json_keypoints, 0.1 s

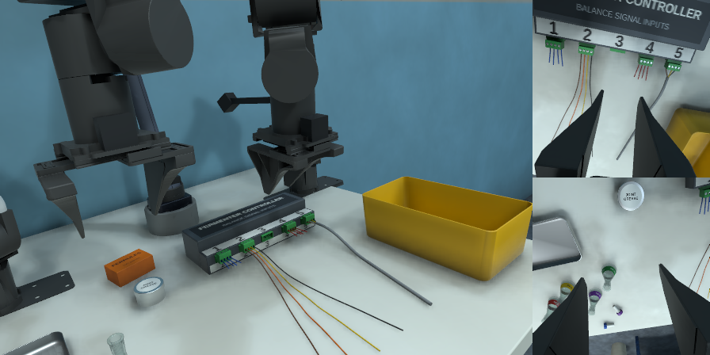R 261 -153 148, 4 0 -100, 3 100 0, 75. L 251 77 119, -8 2 -100, 1 100 2, 36. Camera 665 -236 293, -78 55 -30, 60 79 -10
{"right": {"points": [256.5, -152.3, 268.3, 259.5, -200.3, 148.5, 262.3, -105.3, 148.2]}, "left": {"points": [261.0, 74.4, 238.5, 251.2, 105.3, 119.6, 250.7, 49.3, 118.3]}}

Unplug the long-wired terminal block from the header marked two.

{"right": {"points": [256.5, -160.9, 268.2, 259.5, -209.0, 148.5, 262.3, -114.1, 148.1]}, "left": {"points": [252.3, 48.3, 215.6, 243.1, 80.0, 96.9, 242.4, 24.0, 95.2]}}
